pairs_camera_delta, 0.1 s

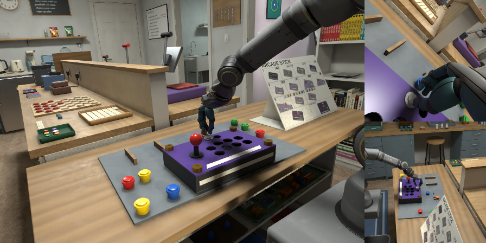R 80 25 736, 6 95 32, -45 -26 86, 12, tips 13 26 104, 20 51 105, 6 51 105. Base. Camera 358, -6 -95 -31

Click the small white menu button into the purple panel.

position x=+0 y=-33 z=+37 rotation rx=-0.1 ry=-0.8 rz=-0.4 grip=+15 thumb thumb_x=+0 thumb_y=-10 thumb_z=+0 index index_x=+0 index_y=+10 index_z=+0 middle middle_x=+0 middle_y=+10 middle_z=+0 | base forward=+0 left=+0 turn_left=+0.0
